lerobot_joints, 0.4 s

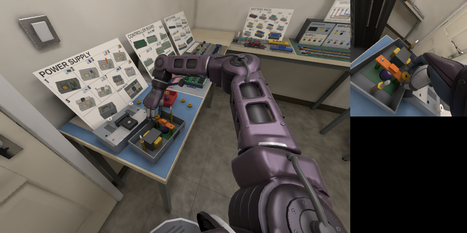R joints 101 43 -112 74 140 -81 -97, 494 -177 86, 0 1 -100, -48 88 1, 25, tips 13 21 105, 20 59 106, 5 59 105, -8 34 55, -18 33 50. Torso joints 600. Base. Head -31 46. Camera 121 -43 483, 60 -36 -72, -51 -86 0
{"j1.pos": 101.4, "j2.pos": 43.0, "j3.pos": -112.1, "j4.pos": 74.1, "j5.pos": 139.9, "j6.pos": -81.1, "j7.pos": -97.1, "grip.pos": 31, "thumb_x.pos": 12.6, "thumb_y.pos": 20.6, "thumb_z.pos": 104.6, "index_x.pos": 19.7, "index_y.pos": 58.6, "index_z.pos": 105.7, "middle_x.pos": 5.3, "middle_y.pos": 58.6, "middle_z.pos": 105.1, "ring_x.pos": -8.4, "ring_y.pos": 34.0, "ring_z.pos": 55.1, "little_x.pos": -18.0, "little_y.pos": 32.7, "little_z.pos": 49.8, "t1.pos": 600.1, "forward.pos": 0.0, "left.pos": 0.0, "turn_left.pos": 0.0, "pan.pos": -30.8, "tilt.pos": 45.7}

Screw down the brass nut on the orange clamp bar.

{"j1.pos": 101.3, "j2.pos": 43.2, "j3.pos": -112.0, "j4.pos": 74.3, "j5.pos": 139.8, "j6.pos": -80.7, "j7.pos": -96.4, "grip.pos": 18, "thumb_x.pos": 12.6, "thumb_y.pos": 25.7, "thumb_z.pos": 104.6, "index_x.pos": 19.7, "index_y.pos": 51.7, "index_z.pos": 105.8, "middle_x.pos": 5.4, "middle_y.pos": 54.1, "middle_z.pos": 105.0, "ring_x.pos": -8.4, "ring_y.pos": 34.2, "ring_z.pos": 55.1, "little_x.pos": -17.8, "little_y.pos": 32.7, "little_z.pos": 49.8, "t1.pos": 600.1, "forward.pos": 0.0, "left.pos": 0.0, "turn_left.pos": 0.0, "pan.pos": -30.8, "tilt.pos": 45.7}
